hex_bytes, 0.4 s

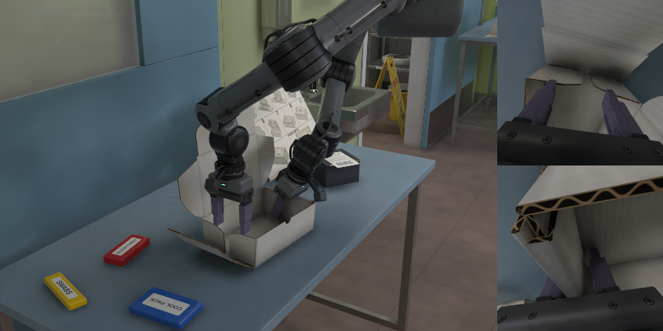R 72 699 1427, -34 90 26, -62 0 -78, 30. L -52 630 1223, 0 100 0, -81 0 59, 67. Base. Camera 1574, -1 37 93, 100 2 0

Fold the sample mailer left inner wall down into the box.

800800800800800800ADE9558696608087EB307487800800800
